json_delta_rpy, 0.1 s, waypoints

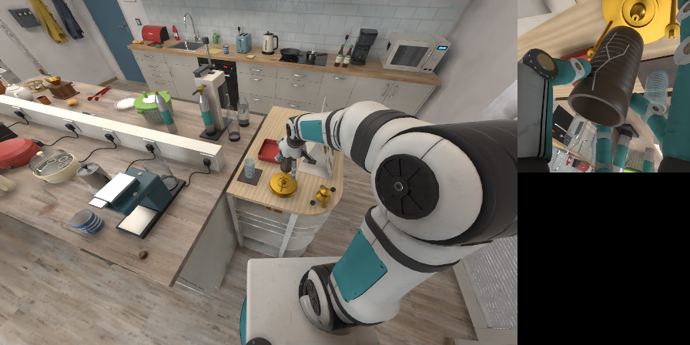R 577 36 236, 43 -4 -90, 18 98 5, 54, tips 0 -34 146, 95 -31 142, 21 29 147, -21 29 147, -95 -31 142. Base. Camera 19 185 777, 65 -2 -76, -2 -100 0

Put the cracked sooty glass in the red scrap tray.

{"arm": {"position": {"x": 21.1, "y": 2.5, "z": 66.5}, "rotation": {"roll": 0.1, "pitch": 0.1, "yaw": 1.7}, "grip": 0.25, "thumb": {"thumb_x": 0.0, "thumb_y": 8.1, "thumb_z": -3.4}, "index": {"index_x": -3.7, "index_y": 1.2, "index_z": 1.4}, "middle": {"middle_x": -4.9, "middle_y": -7.6, "middle_z": -2.7}, "ring": {"ring_x": 5.5, "ring_y": -6.5, "ring_z": -3.0}, "little": {"little_x": 3.2, "little_y": 1.4, "little_z": 2.0}}, "base": {"forward": 0.5, "left": -0.1, "turn_left": 0.0}}
